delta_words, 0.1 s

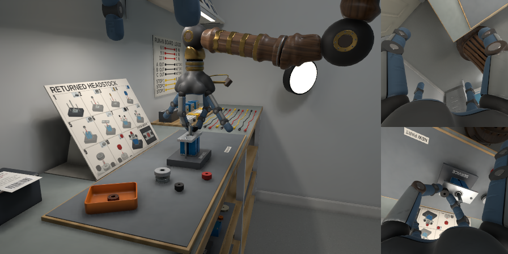R 14 198 871, 0 100 0, -69 0 -72, 22, tips 0 -20 178, 142 0 161, 0 21 179, -144 0 160. L -112 -47 249, 0 100 0, 15 0 99, 195, tips 0 110 179, 110 0 179, 0 -110 179, -110 0 179. Base. Camera 322, 0 23 97, 100 0 0

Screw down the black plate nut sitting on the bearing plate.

R right 0 cw 1 close 16t500503501i505500496m500496500r498500498 L tipaway 0 B500500500
